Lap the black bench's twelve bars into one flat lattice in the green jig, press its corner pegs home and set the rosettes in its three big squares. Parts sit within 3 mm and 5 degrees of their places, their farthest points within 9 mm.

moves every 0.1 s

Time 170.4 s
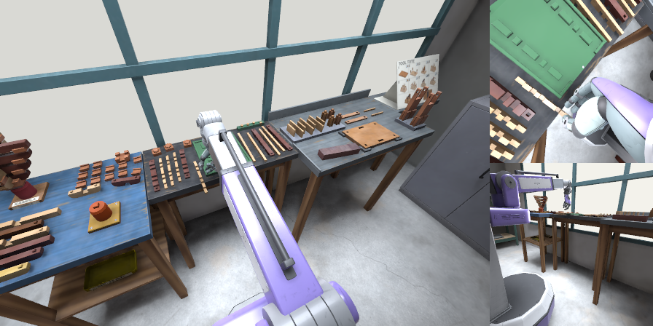C543 R458648403445580475572560533014t515534621i524564622m506562622r491531578l482532570e477596380

R484501507512501472500t500497501i500500501m500502500r501500500l500501501
R484502506512501473500m500503501
R484504506512501474500r500500501
R486505505512501476500
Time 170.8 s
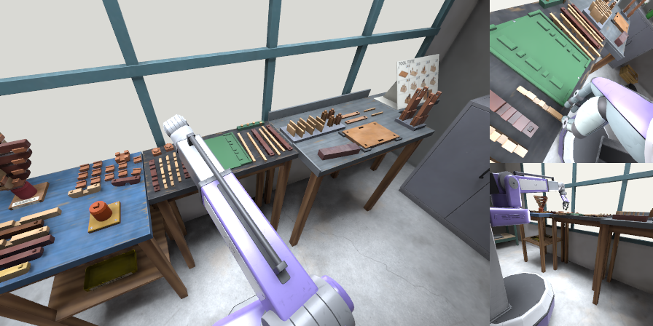C543 R453649406475596488588527539016t515533621i524564623m506563622r492531578l482533570e454599376

R490507504509501481500
R494509502506501487500
R497507501503500494500
hold
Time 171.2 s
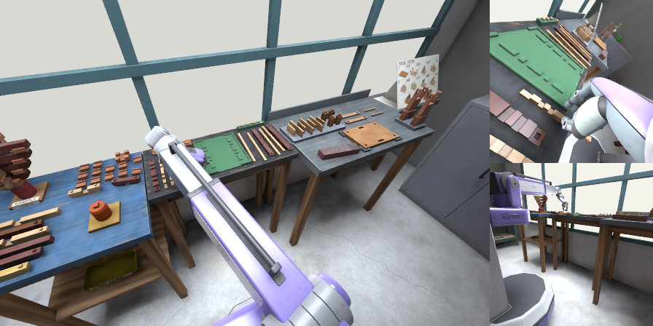C543 R455651409500600500591500540018t515531622i524564623m506564623r491531578l482533570e447603375

hold
hold
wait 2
R502499500
hold
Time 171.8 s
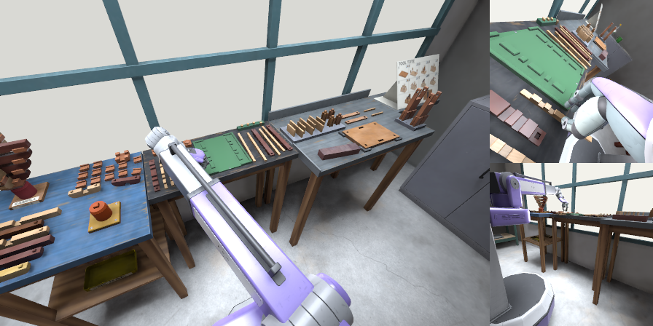C543 R450653408500600500592501540018t515531622i524564623m506564623r491531578l482533570e442606374

hold
hold
R502503500
R502507500500500499500
R502512500
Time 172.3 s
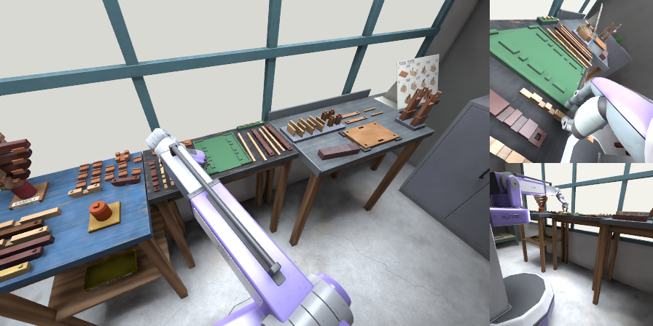C543 R450655408500600500592500540018t515531622i524564623m506564623r491531578l482533570e442607374

R501515500501500499500
R501515500
R501510499
R501505499
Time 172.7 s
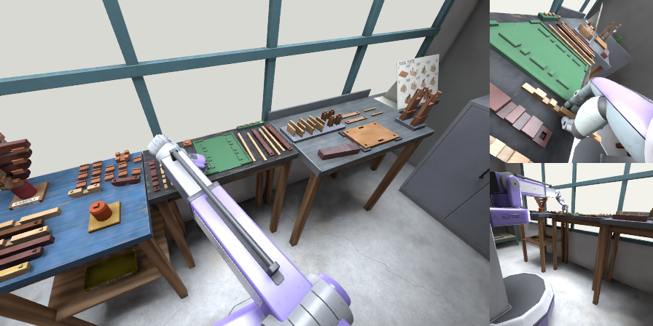C543 R450661408501600500592499540018t515531622i524564623m506564623r491531578l482533570e442612374

hold
hold
R502499500t500502500i500497499m500499500
Rt500505500i500494499m500496500
hold
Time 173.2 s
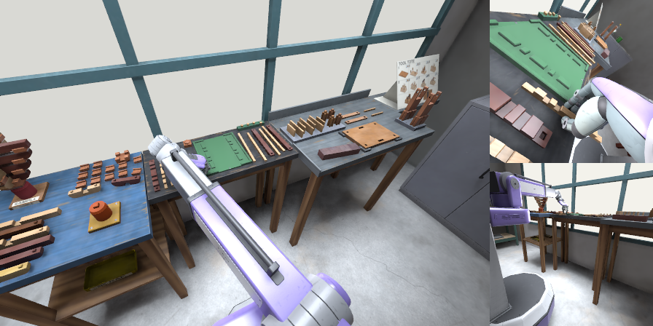C543 R450661408501600500592499540016t515532622i524562623m506564623r491531578l482533570e442613374

Rt500504500i500498500m500496500
Rt500499500i500502500m500495500
hold
Rt500503499i500498500m500500499
